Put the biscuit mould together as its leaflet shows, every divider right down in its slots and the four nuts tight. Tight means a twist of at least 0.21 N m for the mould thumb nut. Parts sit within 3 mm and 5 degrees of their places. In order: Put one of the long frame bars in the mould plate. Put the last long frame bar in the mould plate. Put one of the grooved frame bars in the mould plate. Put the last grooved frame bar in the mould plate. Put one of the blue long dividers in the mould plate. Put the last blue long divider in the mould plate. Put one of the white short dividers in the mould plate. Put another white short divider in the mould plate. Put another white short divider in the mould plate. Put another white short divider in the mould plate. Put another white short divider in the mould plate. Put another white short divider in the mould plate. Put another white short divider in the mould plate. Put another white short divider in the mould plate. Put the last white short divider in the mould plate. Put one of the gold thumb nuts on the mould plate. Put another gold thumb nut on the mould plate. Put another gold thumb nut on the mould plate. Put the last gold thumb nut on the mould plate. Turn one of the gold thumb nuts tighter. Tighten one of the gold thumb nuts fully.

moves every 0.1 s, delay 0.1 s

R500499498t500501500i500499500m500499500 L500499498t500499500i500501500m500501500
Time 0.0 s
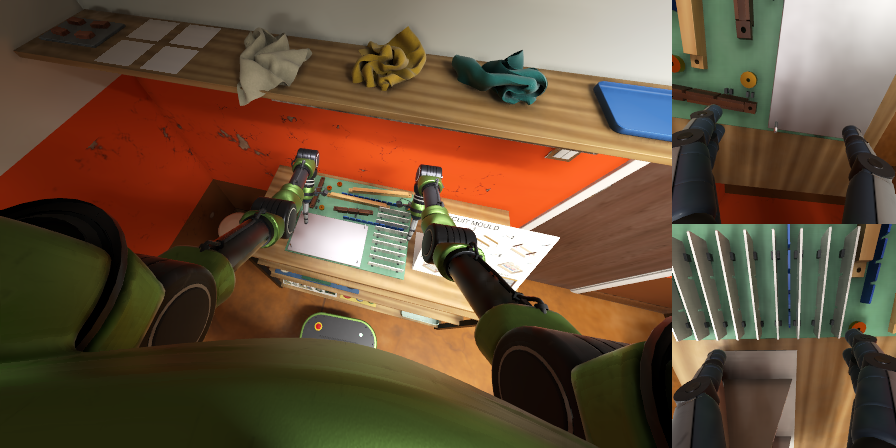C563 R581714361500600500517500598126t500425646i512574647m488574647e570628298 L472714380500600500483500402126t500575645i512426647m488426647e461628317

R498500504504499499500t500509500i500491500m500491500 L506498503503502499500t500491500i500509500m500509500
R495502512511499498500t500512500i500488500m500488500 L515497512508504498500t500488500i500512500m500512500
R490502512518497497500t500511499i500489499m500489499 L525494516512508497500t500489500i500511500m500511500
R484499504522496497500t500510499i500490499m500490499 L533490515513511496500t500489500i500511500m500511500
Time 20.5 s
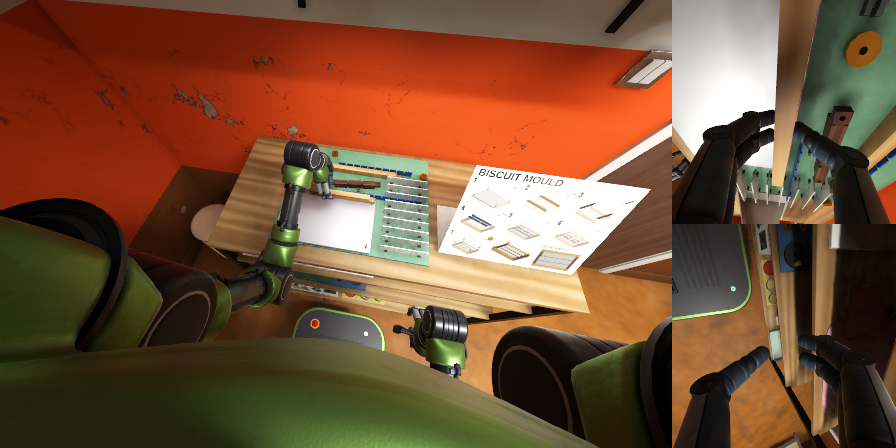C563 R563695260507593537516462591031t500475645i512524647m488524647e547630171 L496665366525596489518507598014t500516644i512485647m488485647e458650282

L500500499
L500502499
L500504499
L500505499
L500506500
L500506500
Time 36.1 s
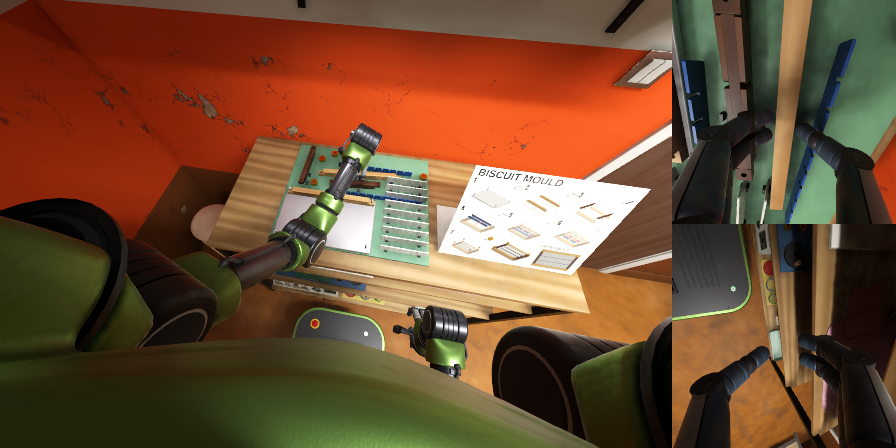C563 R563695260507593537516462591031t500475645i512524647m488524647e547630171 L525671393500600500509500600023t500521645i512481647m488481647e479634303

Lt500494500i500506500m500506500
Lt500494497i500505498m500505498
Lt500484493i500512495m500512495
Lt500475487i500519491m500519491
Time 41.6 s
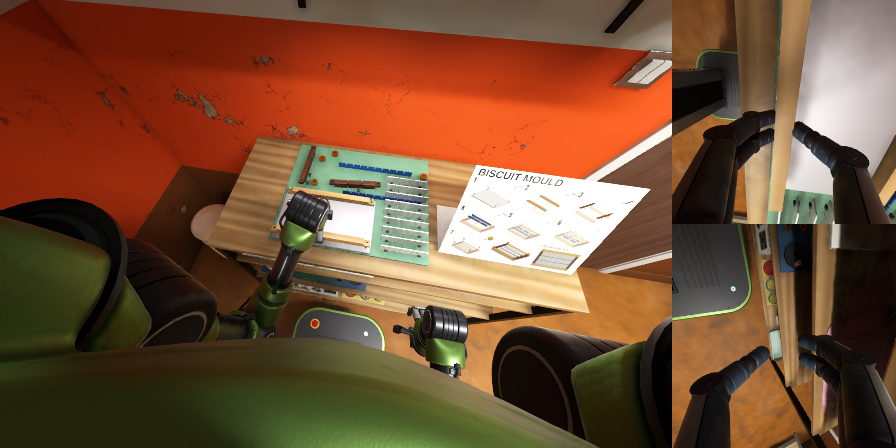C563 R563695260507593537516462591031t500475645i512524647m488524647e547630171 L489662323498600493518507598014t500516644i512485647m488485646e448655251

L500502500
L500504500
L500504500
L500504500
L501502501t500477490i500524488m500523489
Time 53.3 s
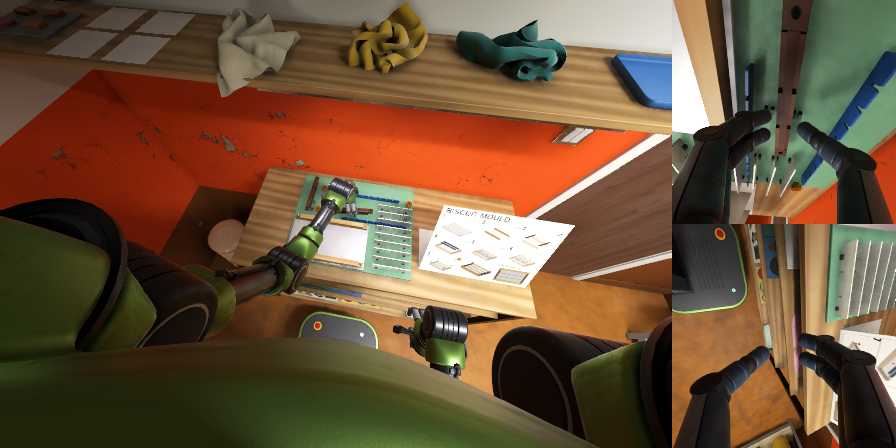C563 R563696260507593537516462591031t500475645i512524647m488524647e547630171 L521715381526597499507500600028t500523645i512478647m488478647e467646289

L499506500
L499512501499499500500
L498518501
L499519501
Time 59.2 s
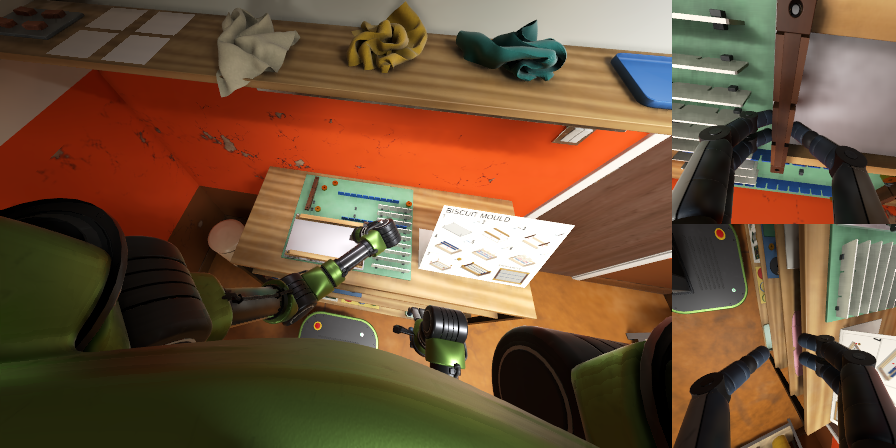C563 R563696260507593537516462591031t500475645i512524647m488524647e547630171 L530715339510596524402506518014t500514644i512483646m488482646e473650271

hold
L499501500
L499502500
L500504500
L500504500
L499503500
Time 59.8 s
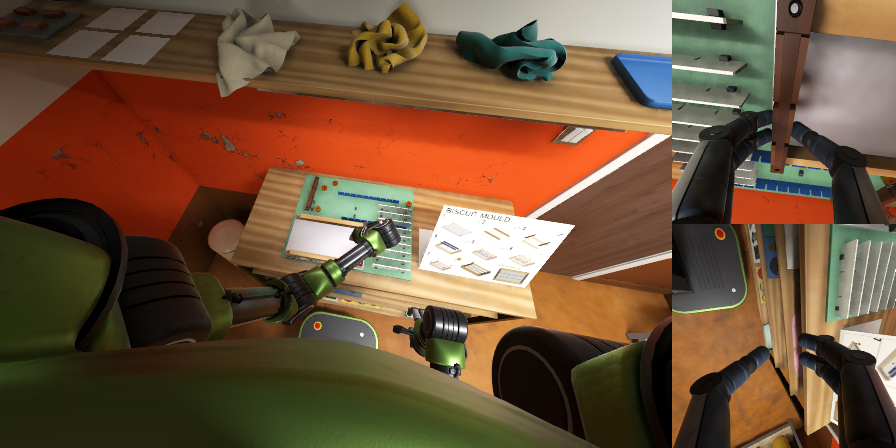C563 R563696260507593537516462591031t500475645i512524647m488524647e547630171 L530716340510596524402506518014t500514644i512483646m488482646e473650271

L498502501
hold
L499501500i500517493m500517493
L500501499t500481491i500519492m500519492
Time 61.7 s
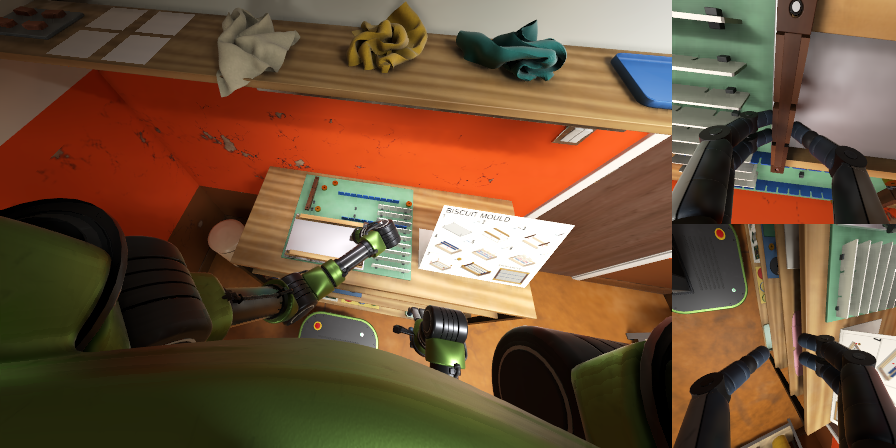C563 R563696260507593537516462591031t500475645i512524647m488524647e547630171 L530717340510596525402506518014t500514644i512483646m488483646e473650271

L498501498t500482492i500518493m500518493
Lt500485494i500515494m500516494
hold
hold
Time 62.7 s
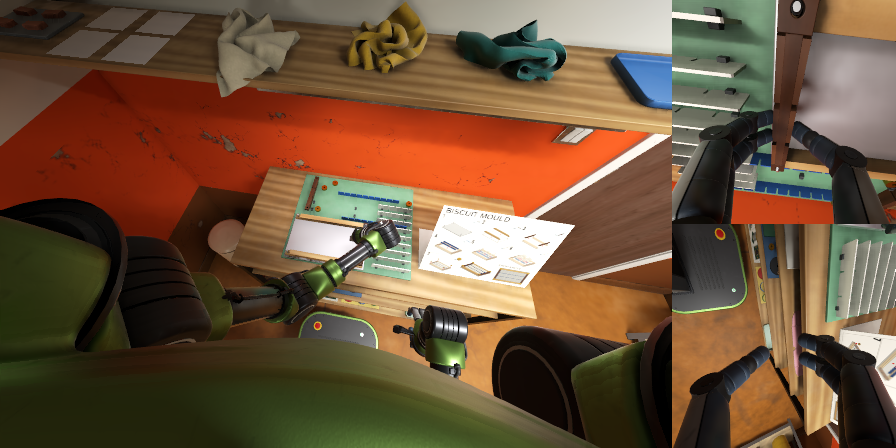C563 R563696260507593537516462591031t500475645i512524647m488524647e547630171 L530718340510597524402505518014t500514645i512483646m488483646e474650272

L499500500t500483493i500516494
L499500499t500480491i500518493m500518492
L499501499t500478489i500520491m500520491
L499502499t500483493i500516494m500517494
Lt500484494i500515495m500515494
hold
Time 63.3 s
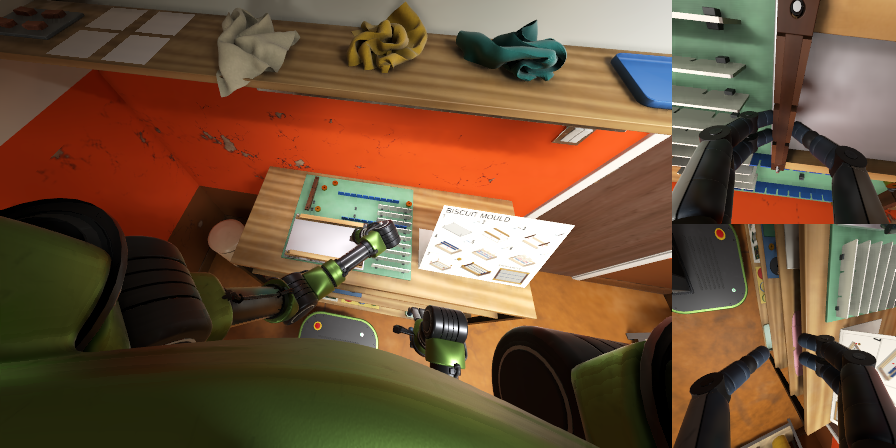C563 R563696260507593537516462591031t500475645i512524647m488524647e547630171 L530718339510596524402506518014t500514645i512483646m488483646e474650271

hold
hold
L499499500501500499500
L499496499503500499500
L499495499504500499500
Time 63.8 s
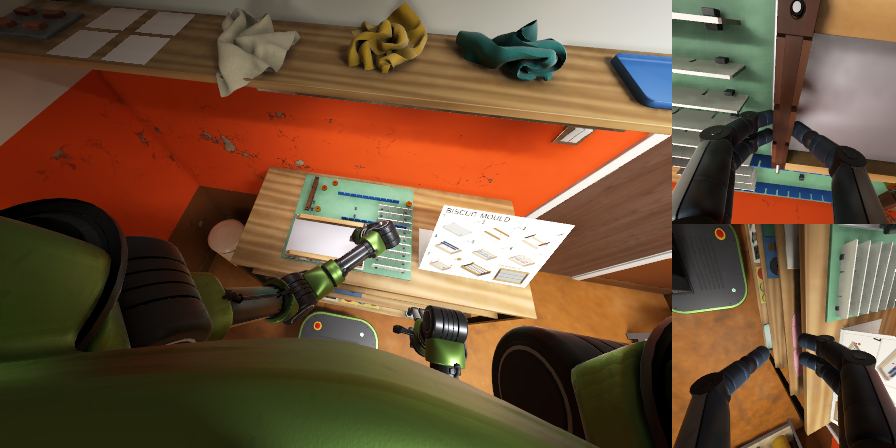C563 R563696260507593537516462591031t500475645i512524647m488524647e547630171 L530718339510596525402506518014t500515645i512483646m488483646e474650271

hold
hold
L500500499
hold
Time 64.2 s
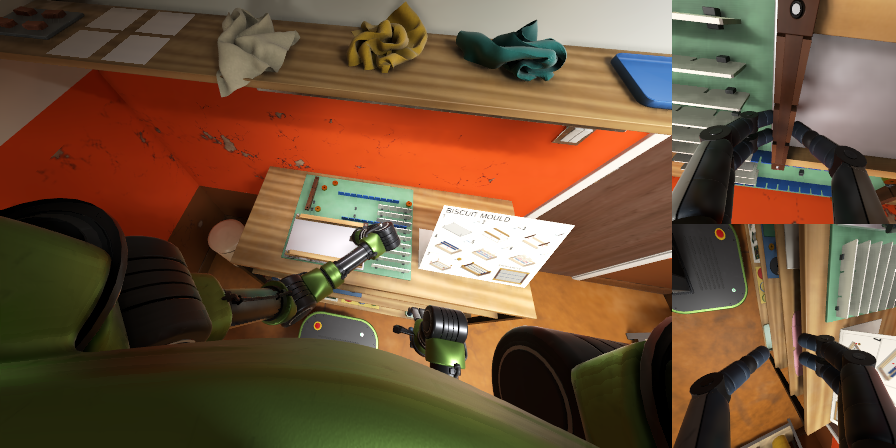C563 R563696260507593537516462591031t500475645i512524647m488524647e547630171 L530717339511596527402506518014t500515645i512483646m488483646e473650270

L501501498
hold
hold
L500500499t500482492i500515494m500516494
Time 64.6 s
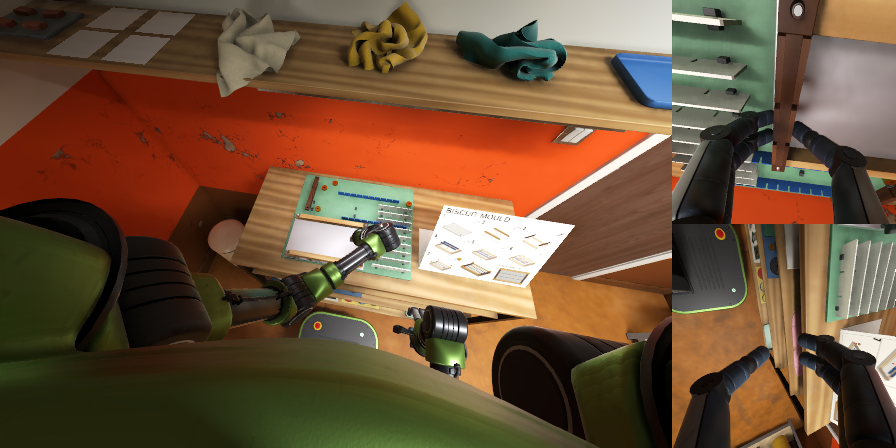C563 R563696260507593537516462591031t500475645i512524647m488524647e547630171 L530717339511596528402506518014t500515645i512484646m488483646e473650270

L499500500t500479490i500517492m500518492
L499500501t500477488i500519491m500520491
L498500502
L498500502t500483493i500515494m500515494
Lt500484493
hold
L499500500t500481491i500517493m500517493
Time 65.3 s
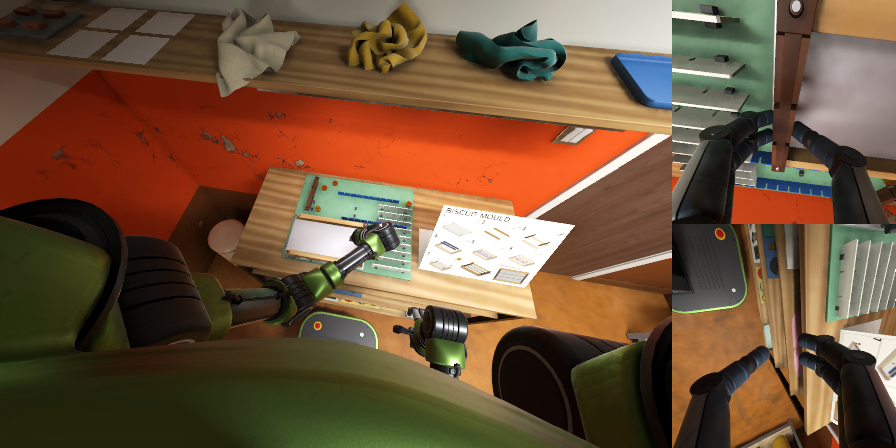C563 R563696260507593537516462591031t500475645i512524647m488524647e547630171 L530718340511596528402506518014t500515645i512483646m488483646e473650270

L500500499t500479490i500519492m500519492
L500501499t500477488i500521491m500521491
L500502499t500478489i500520492m500520491
Lt500484493i500515494m500515494
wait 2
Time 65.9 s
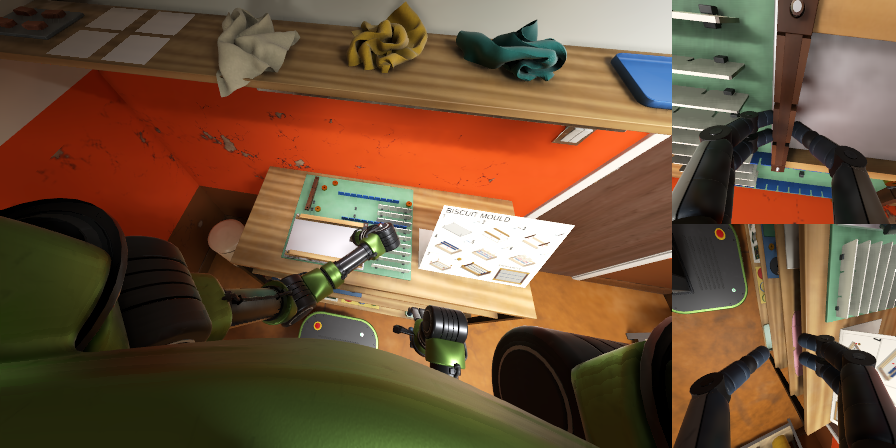C563 R563696260507593537516462591031t500475645i512524647m488524647e547630171 L530718339511595528402506518014t500514645i512483646m488483646e473650270

hold
L499501499
L499503499500500501500
L499505499
L499506500
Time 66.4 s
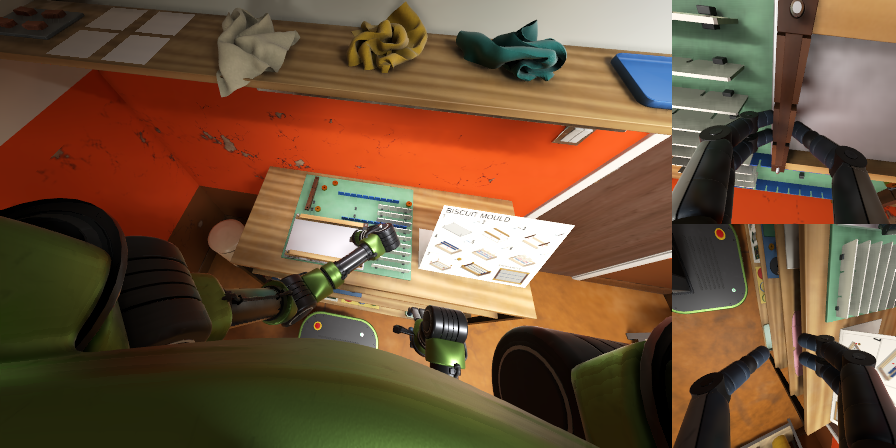C563 R563696260507593537516462591031t500475645i512524647m488524647e547630171 L530719339510596528402505518014t500515645i512483646m488483646e473650270

L499505500
hold
Lt500481492i500517494m500517493
Lt500479490i500519492m500519492
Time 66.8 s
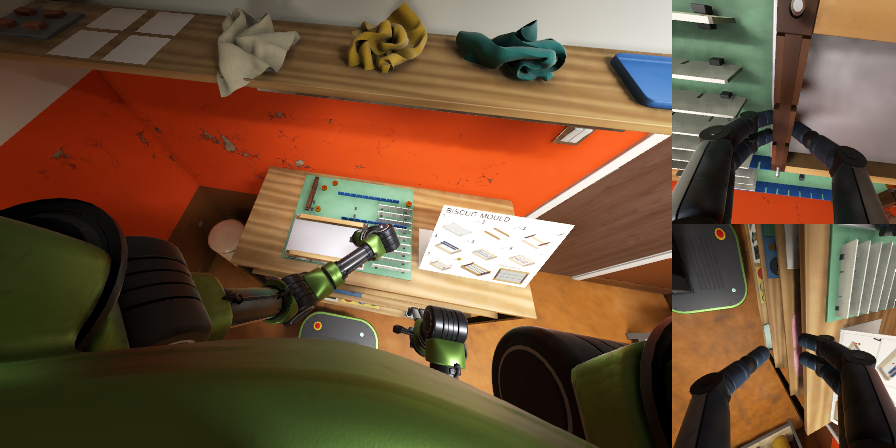C563 R563696260507593537516462591031t500475645i512524647m488524647e547630171 L530720340510596528402505518014t500515645i512483646m488483646e473650271

Lt500477488i500521491m500521491
hold
L499500500
Lt500477489
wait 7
Lt500487495i500512496m500512496
Lt500499500i500501500m500501500
Lt500501500i500499500m500499500
Lt500502500i500498500m500498500
Lt500503500i500497500m500497500
hold
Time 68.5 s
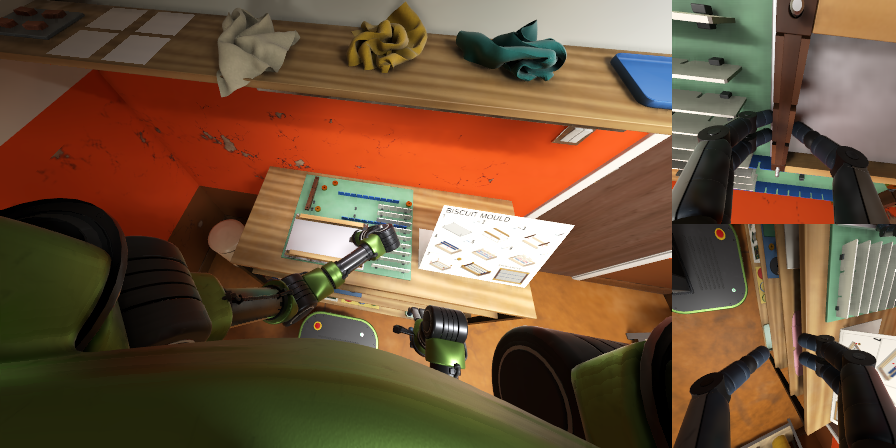C563 R563696260507593537516462591031t500475645i512524647m488524647e547630171 L530720340510596528402505518018t500516645i512481646m488481646e473650271

Li500498500
Lt500504500i500499500
hold
Lt500503500
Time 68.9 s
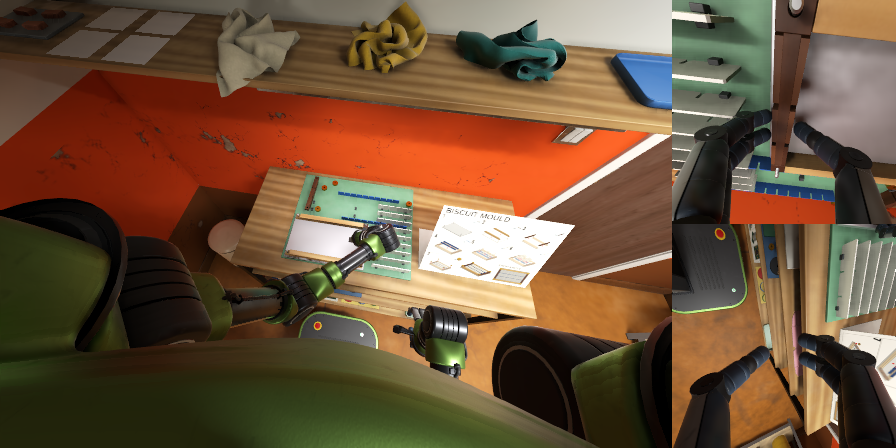C563 R563696260507593537516462591031t500475645i512524647m488524647e547630171 L530720340510596528402505518024t500520645i512479646m488479647e473650271

L500495499t500502500
L499487499i500499500
L499475499m500499500
L499464499
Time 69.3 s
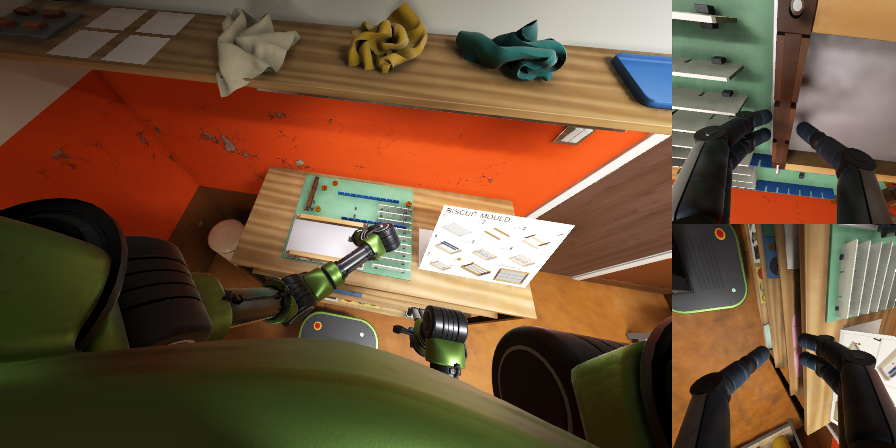C563 R563696260507593537516462591031t500475645i512524647m488524647e547630171 L530718339510596528402505518027t500523645i512478647m488479647e473650271

L494459505500504500500
L484463516498513501500
L470468530496525503500
L457470543494536505500
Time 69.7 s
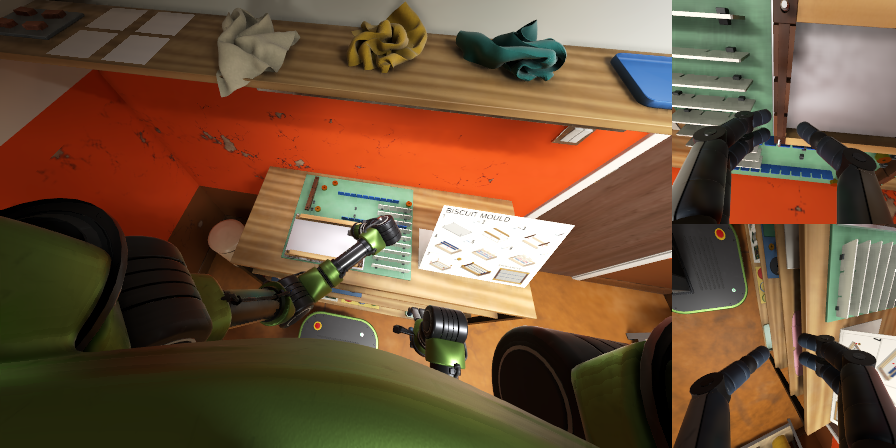C563 R563696260507593537516462591031t500475645i512524647m488524647e547630171 L528707342511596526403505524028t500523645i512478647m488478647e471651270

L448469552494544506500
L444467557494548507500
L442467558495549508500
L443467557497548509500
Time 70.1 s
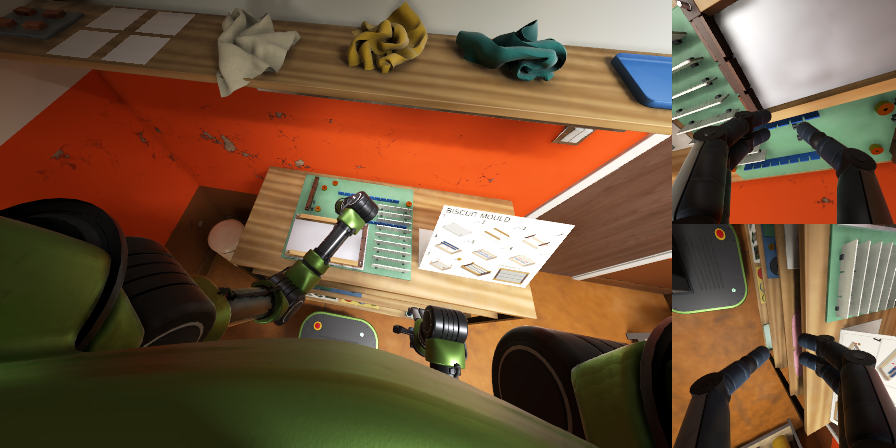C563 R563696260507593537516462591031t500475645i512524647m488524647e547630171 L514698357515598512423504564028t500523645i512478647m488478647e465652271

L449470552499544509500
L458475542500536508500
L470482530501525506500
L482489517501515503500
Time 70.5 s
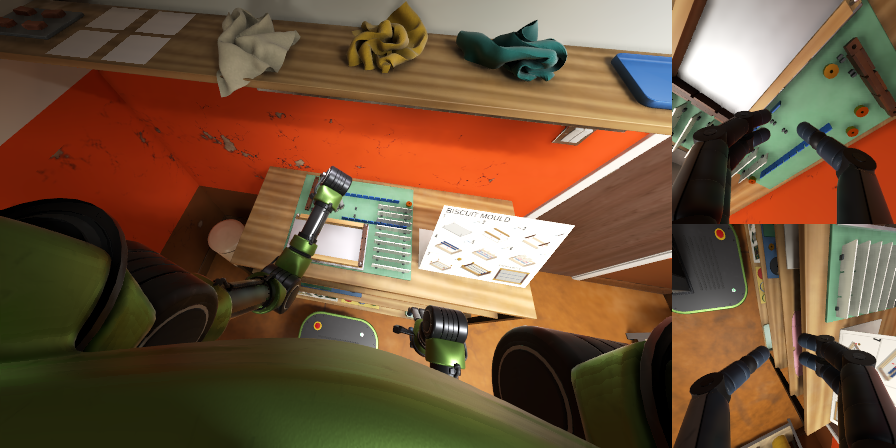C563 R563696260507593537516462591031t500475645i512524647m488524647e547630171 L499689372510599503458501591028t500523645i512478647m488478647e462651278

hold
hold
hold
L500500499
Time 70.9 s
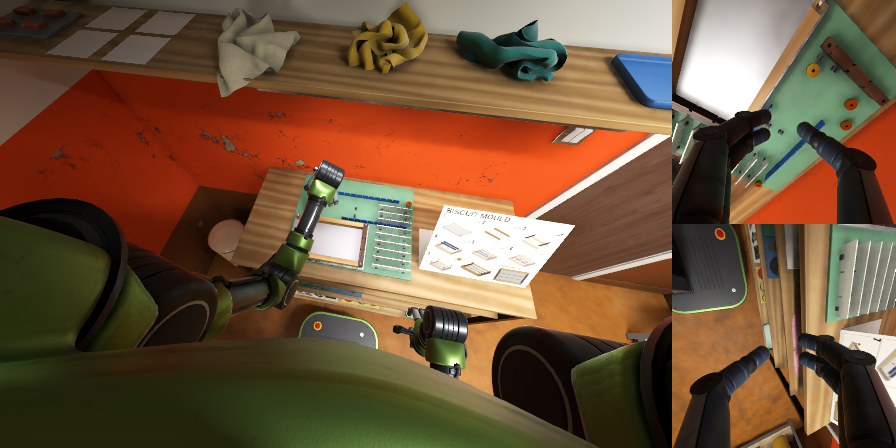C563 R563696260507593537516462591031t500475645i512524647m488524647e547630171 L495687375509600503467500594028t500523645i512478647m488478647e462650280

hold
hold
hold
L500499498
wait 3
L500500499
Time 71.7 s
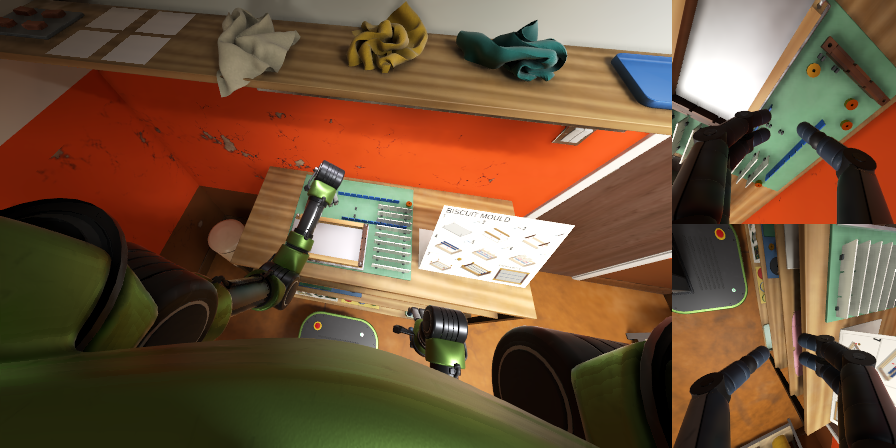C563 R563696260507593537516462591031t500475645i512524647m488524647e547630171 L496687375509600503467500594028t500523645i512478647m488478647e462650280

R500504499e500504500 L500504499e501504501
R500511499e500512500 L500511499e501511501
R500521499e500520500 L500521499e500520501
R499530499e500526500 L500530499e500526500
R499533499e501529500 L499533499e500529500
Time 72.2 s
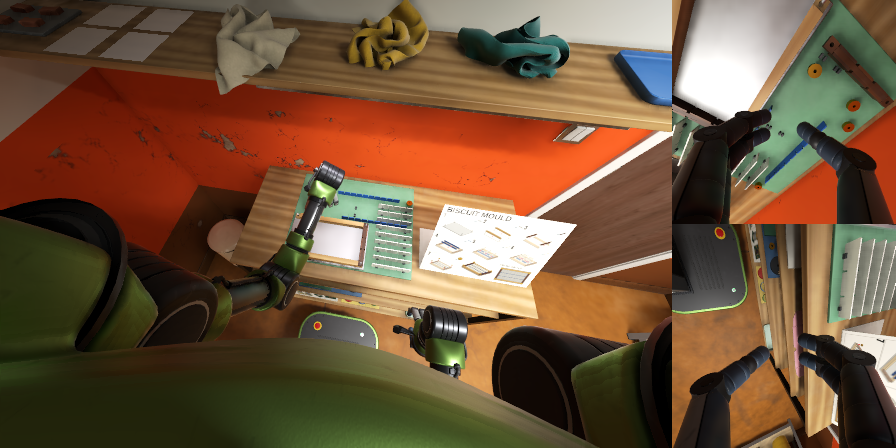C563 R563696260507593537516462591031t500475645i512524647m488524647e547631171 L496688375509600503467500594028t500523645i512478647m488478647e462651279

R499534499e501530500 L499534499e500530500
R500532500e500530500 L499531500500500500500e500530500
R500530500e500530500 L499529499e500529501
R500526500e500529500 L500525499e501529501
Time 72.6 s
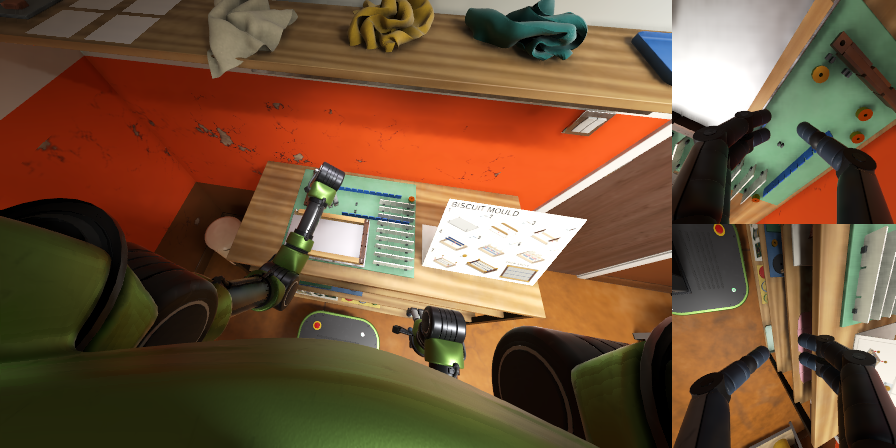C563 R563697260507593537516462591031t500475645i512524647m488524647e547630171 L496689375509600503467500594028t500523645i512478647m488478647e461650279

R500518499e500526499 L500518499e501525502
hold
hold
hold
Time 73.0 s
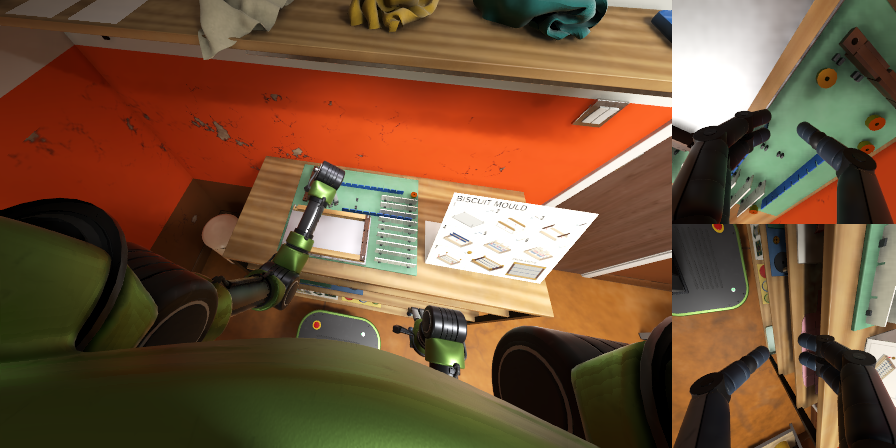C563 R563696260507593537516462591031t500475645i512524647m488524647e547630171 L496688375509600503467500594028t500523645i512478647m488478647e462650280

hold
hold
L494501506500493500500
L487502515500484500500
L477503530500471500500
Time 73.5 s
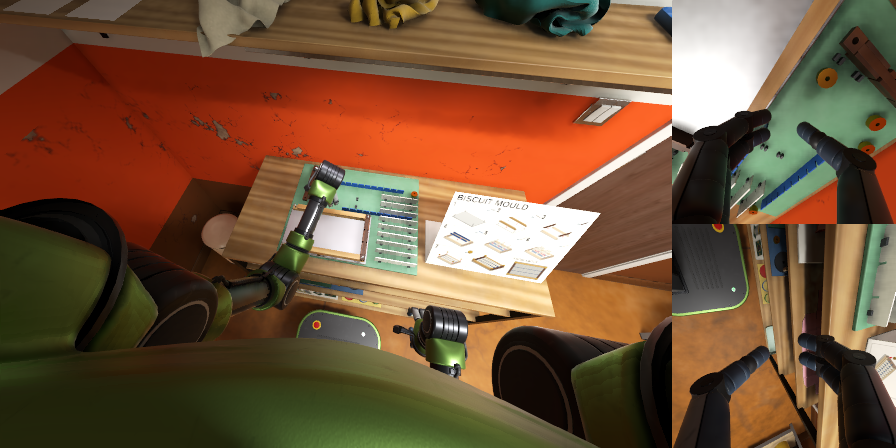C563 R563695260507593537516462591031t500475645i512524647m488524647e547630171 L495687375509600503466500594028t500523645i512478647m488478647e462650280

L468504542500460500500
L461504552500451500500
L457505556500446501500
L457507556500445501500
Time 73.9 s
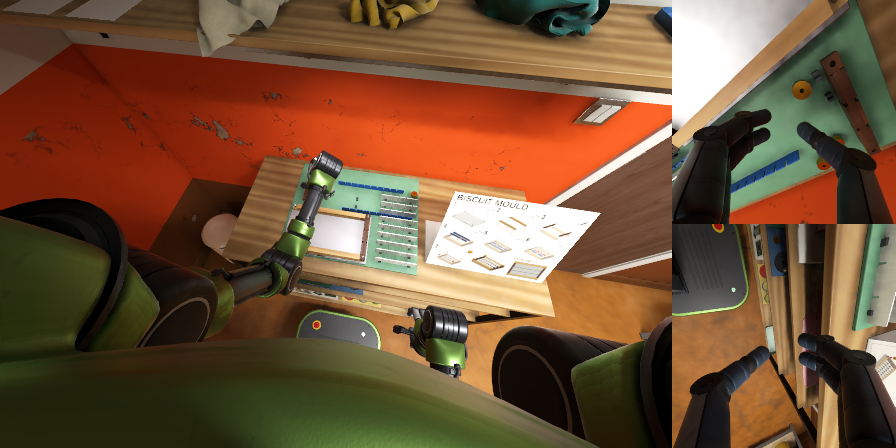C563 R563695260507593537516462591031t500475645i512524647m488524647e547630171 L487689386508600505435501576028t500523645i512478647m488478647e464646290

L459511552500449501500
L468515539500461501500
R499500499 L479517524501475501500
L489514510
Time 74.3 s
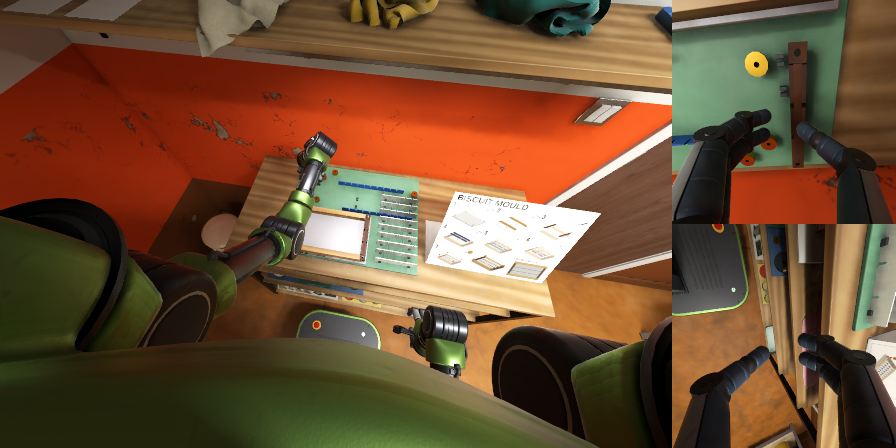C563 R563695260507593537516462591031t500475645i512524647m488524647e547630171 L475692402503600508405501531028t500523645i512478647m488478647e466634309

hold
hold
L500500500500499500500
L500500500
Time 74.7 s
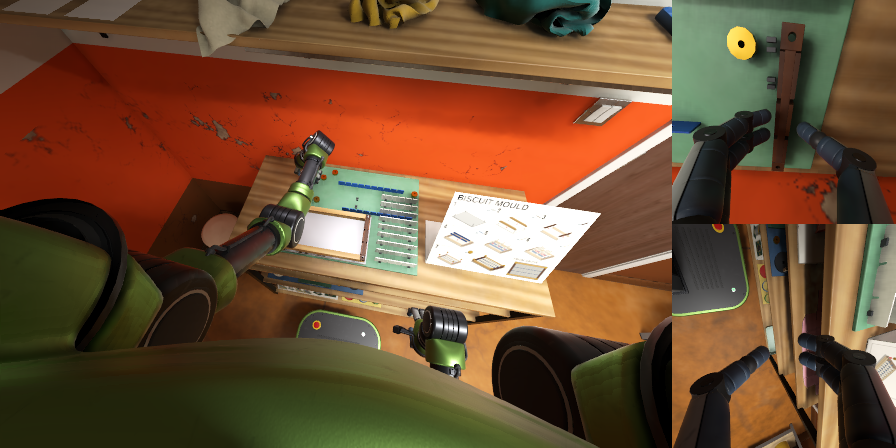C563 R563695260507593537516462591031t500475645i512524647m488524647e547630171 L472696405502600509402500521028t500523645i512478647m488478647e466631313

hold
L500500499
L500500499
L501505499500501500500
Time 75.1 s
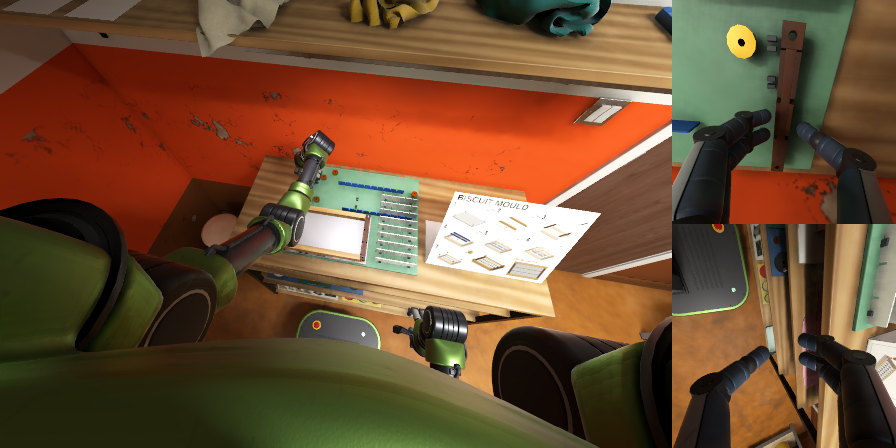C563 R563696260507593537516462591031t500475645i512524647m488524647e547630171 L472696405502600508402500520028t500523645i512478647m488478647e466630314

L502511500
L502516500
L501517500
L500513500
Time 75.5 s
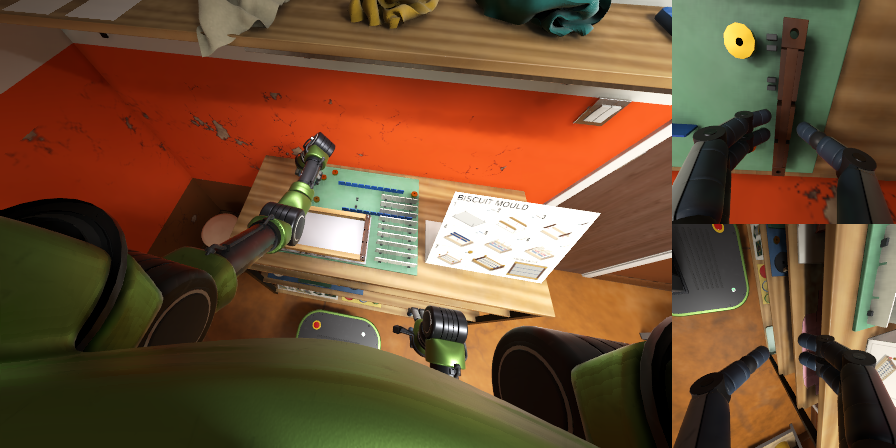C563 R563695260507593537516462591031t500475645i512524647m488524647e547630171 L473698405502600508402500521028t500523645i512478647m488478647e466629315

L500507499
hold
hold
hold
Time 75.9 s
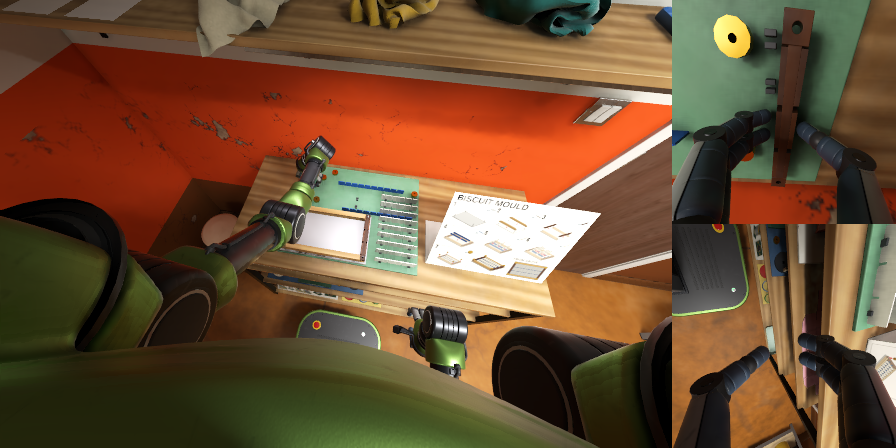C563 R563695260507593537516462591031t500475645i512524647m488524647e547630171 L473702405502600508402500521028t500523645i512478647m488478647e467629315

Lt500496500i500505500m500505500
hold
Lt500496500i500505500m500505500
Lt500496500i500505500m500505500
Lt500496500i500505500m500505500
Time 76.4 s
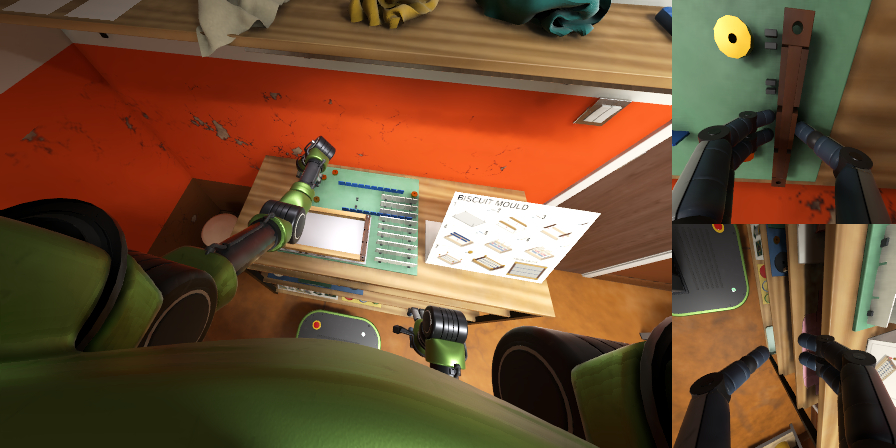C563 R563696260507593537516462591031t500475645i512524647m488524647e547630171 L473702405502600508402500521020t500519645i512482647m488482647e467629315

Lt500501500i500501500m500501500
Lt500491496i500507497m500508497
Lt500481491i500515493m500515493
Lt500474487i500520491m500520491
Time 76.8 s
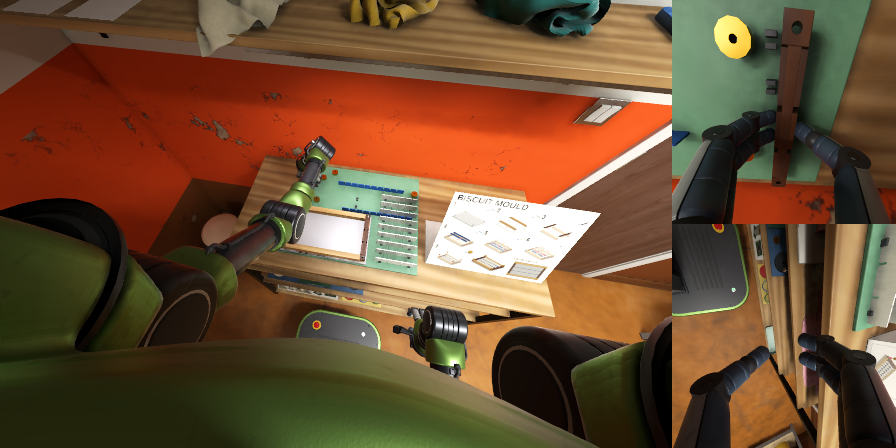C563 R563696260507593537516462591031t500475645i512524647m488524647e547630171 L473702405502600508402500521016t500518645i512485646m488485647e467629315

hold
L500494499
L500485499m500520491
L499472498
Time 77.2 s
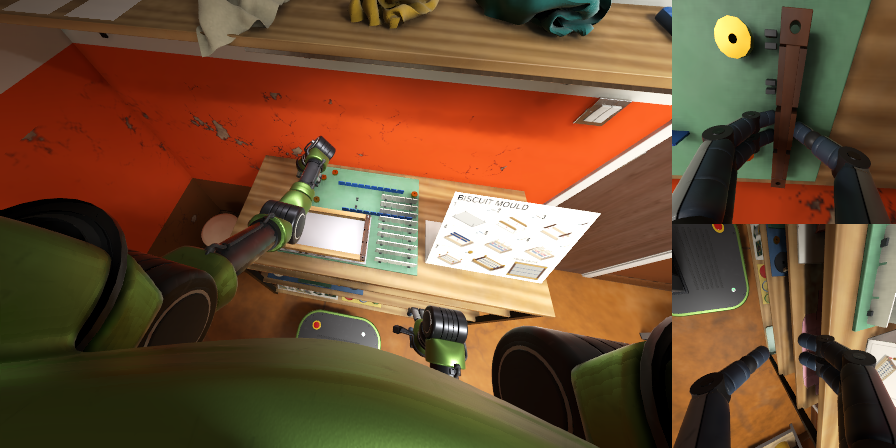C563 R563695260507593537516462591031t500475645i512524647m488524647e547630171 L473701405502600508402500521014t500516644i512485646m488485646e467629315

L499458495
L495456483
L491464464500500499500
L487478445
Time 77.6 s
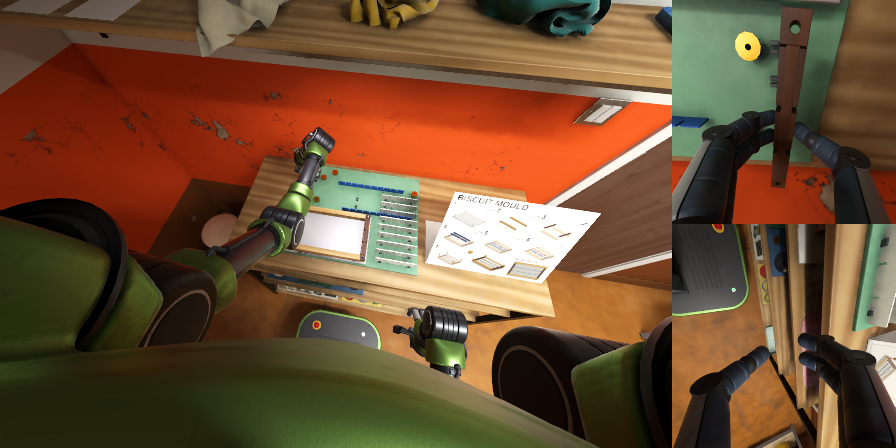C563 R563696260507593537516462591031t500475645i512524647m488524647e547630170 L472690403502600509402500521014t500516644i512485646m488485646e466631312

L484488432499499498500
L482495426499499497500
L481498424
L481500424499499497500
